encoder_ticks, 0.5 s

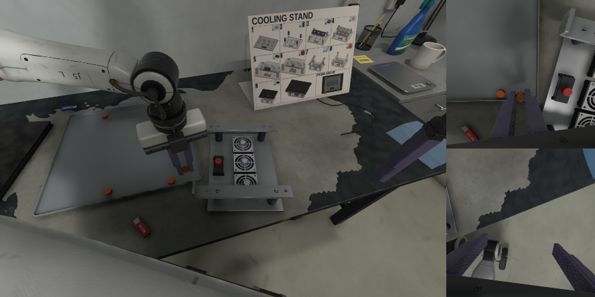R joints -26 132 28 116 -58 71 -140, 392 -295 168, 0 0 -100, 0 -100 0, 128. L joints 102 48 -108 122 -88 78 -71, 377 183 50, 1 -1 -100, 60 -80 1, 17. Torso joints 206. Base. Head 15 52. Camera 143 19 469, 60 16 -78, 25 -97 0
1749,3549,2367,3363,1393,2853,452,128,3205,2595,821,3437,1041,2933,1243,17,206,0,0,2048,2213,2635

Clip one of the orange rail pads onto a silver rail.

1748,3549,2366,3363,1393,2853,452,128,3269,2423,907,3373,1172,2991,1237,0,207,0,0,2048,2212,2635
